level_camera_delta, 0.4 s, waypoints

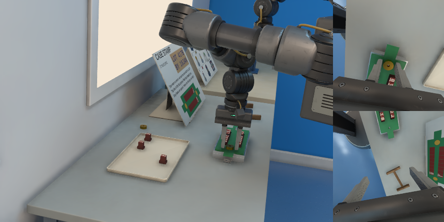R 366 308 1586, 0 100 0, -97 0 26, 104. L 241 513 1269, 0 100 0, -98 0 21, 33. Camera 561, 2 31 95, 100 -7 0

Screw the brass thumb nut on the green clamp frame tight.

R500500500 L500500501500534500487
